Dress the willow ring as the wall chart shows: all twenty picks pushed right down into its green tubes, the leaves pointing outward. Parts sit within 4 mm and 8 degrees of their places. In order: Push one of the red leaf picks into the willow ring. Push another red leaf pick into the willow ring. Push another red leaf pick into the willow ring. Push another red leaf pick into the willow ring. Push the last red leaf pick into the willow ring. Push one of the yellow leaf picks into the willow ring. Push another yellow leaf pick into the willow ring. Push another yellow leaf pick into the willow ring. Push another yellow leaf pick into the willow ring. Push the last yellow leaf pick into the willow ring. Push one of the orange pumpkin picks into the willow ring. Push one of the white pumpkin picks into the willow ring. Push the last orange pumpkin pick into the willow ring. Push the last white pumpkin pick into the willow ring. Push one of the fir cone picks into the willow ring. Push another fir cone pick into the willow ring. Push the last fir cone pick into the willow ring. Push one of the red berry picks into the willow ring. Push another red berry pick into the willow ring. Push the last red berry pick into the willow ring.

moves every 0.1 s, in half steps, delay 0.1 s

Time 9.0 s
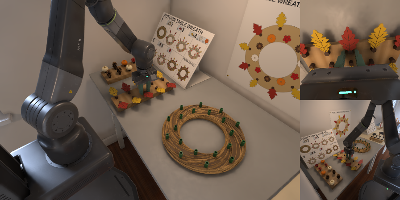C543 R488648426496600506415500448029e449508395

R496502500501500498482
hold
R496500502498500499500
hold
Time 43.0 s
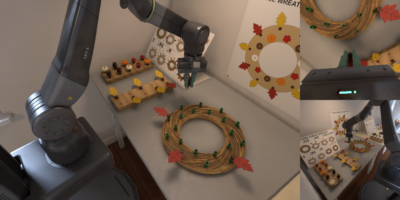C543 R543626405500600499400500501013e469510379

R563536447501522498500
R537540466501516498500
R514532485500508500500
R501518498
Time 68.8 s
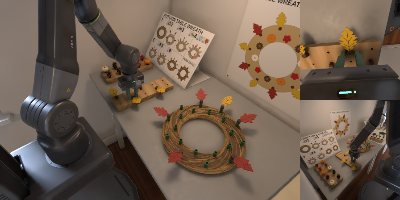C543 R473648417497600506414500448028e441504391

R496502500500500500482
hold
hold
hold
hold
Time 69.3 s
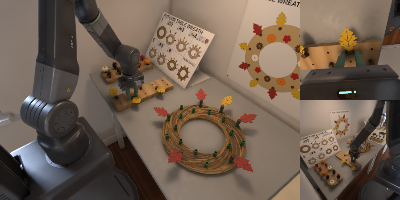C543 R473648417497600506415500448014e441504391

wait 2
R496500502500500500497
R496500502500500500497
R497502501500500500497
R497502501500500500497
R497502501500500500497
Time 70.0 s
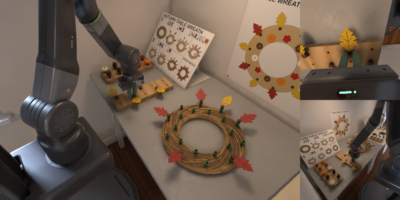C543 R473648417496600506415500448013e441504391

R496500500498500499506
hold
hold
R496502502
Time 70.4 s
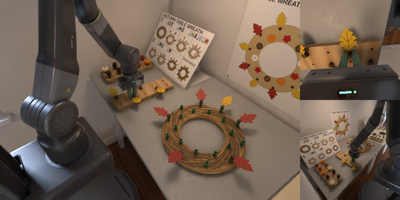C543 R473648417497600506415500448013e441504391

hold
R497500501
R497492501
R497480498
R497466498
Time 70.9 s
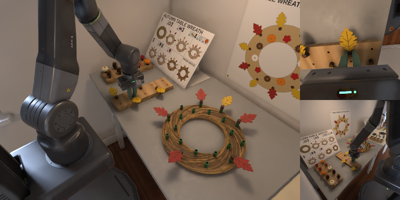C543 R474646417496600506415500448013e440503389

R499454497
R505440491500502500500
R511434481500506500500
R527438460498512499500
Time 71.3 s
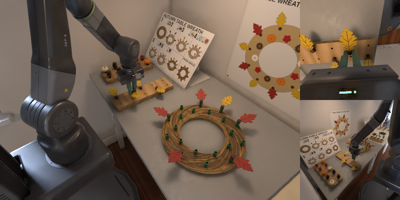C543 R475635415496600506414500449013e435497376

R543448442497516498500
R555470428497518498500
R560490422497518498500
R562500418497518498500
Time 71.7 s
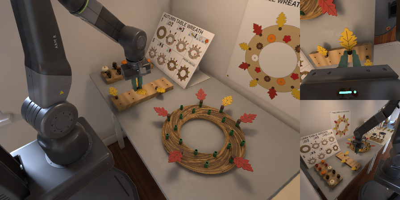C543 R485626402498600505409500460013e435494365

R563502416497518498500
R561502415497518498500
R561502415497518498500
R562502418497518498500
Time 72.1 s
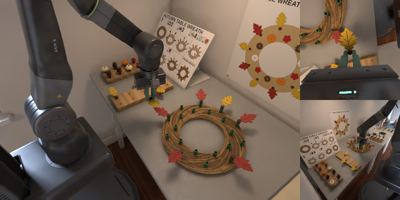C543 R499626384499600505404500472013e441494361

R563502416497518498500
R563504416497516498500
R563502416497516498500
R563502416496518500500
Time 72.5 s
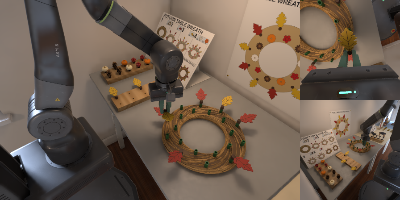C543 R513626366500600503401500484013e449496357

R563502416497518498500
R561504415498518499500
R561504415498518499500
R563506416496518500500
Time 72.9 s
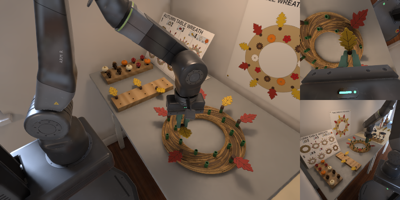C543 R527626348500600502400500498013e459499351

R562510418496518500500
R555524426497516498500
R545538438498514499500
R526540462498510499500
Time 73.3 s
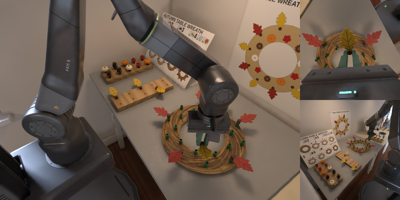C543 R540629331500600500401500510013e472505346

R509532485
R499516497
R497506501
hold
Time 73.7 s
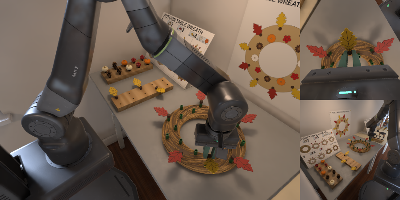C543 R543635328500600500401501513013e475508345

hold
R497502501
R499506502
R499510502
R496510502
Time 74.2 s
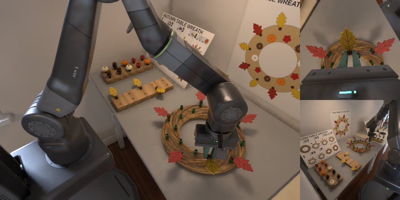C543 R543635328500600500401500513013e476508345

R495510501
R497510501
R497510501
R497510501
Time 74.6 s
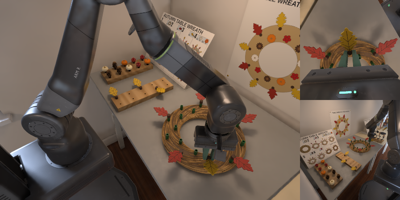C543 R543638328501600500401501513013e478509345

R497510501
R497510501
R497510501
R497510501
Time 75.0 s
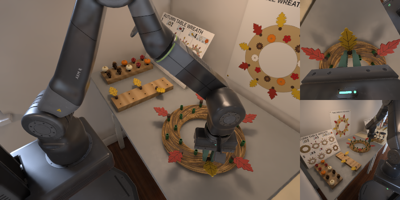C543 R543640328500600500401501513013e479510345

R497510501
R497512501
R497510501500500500515
hold
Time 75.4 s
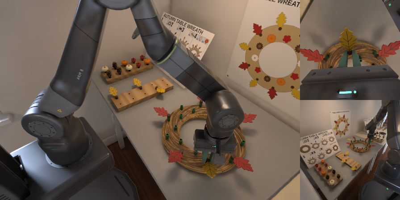C543 R543642328500600500401500513013e480511345

hold
hold
hold
hold
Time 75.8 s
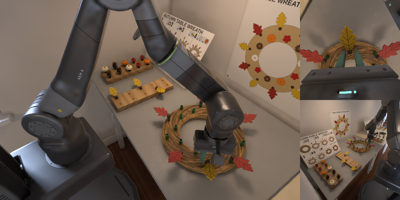C543 R543642328500600500401500513028e481511345

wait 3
R496482500
R493464503
R480452518500496500500
R461452537498492499500
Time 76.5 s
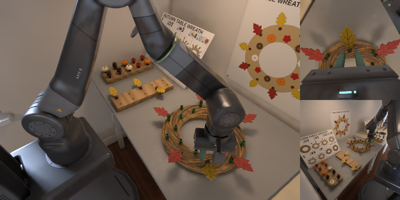C543 R543637329500600500401500513028e475508346

R440464557498488499500
R427480570498486499500
R421492576499484502500
R420498578499482502500
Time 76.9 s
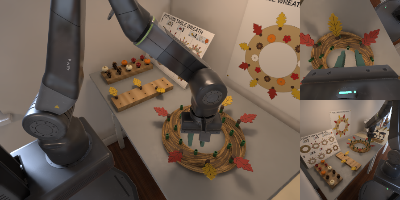C543 R530631341501600498400501504028e462501352

R419500579499482502500
R419500579500482500500
R419502579500482500500
R419502579498484499500
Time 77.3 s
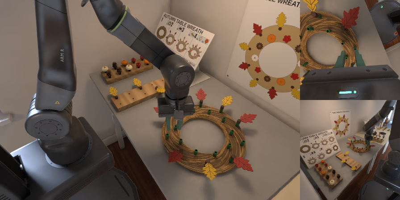C543 R511630360501600497401501488028e450497358

R419500579497484501500
R418500581499482502500
R419502582500482500500
R419502582500482500500
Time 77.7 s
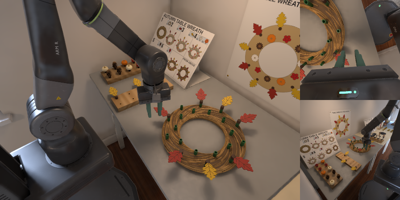C543 R496630375502600496403501477028e439494362

R418500581500482500500
R418500581500484500500
R418502581499484502500
R418502581499482502500
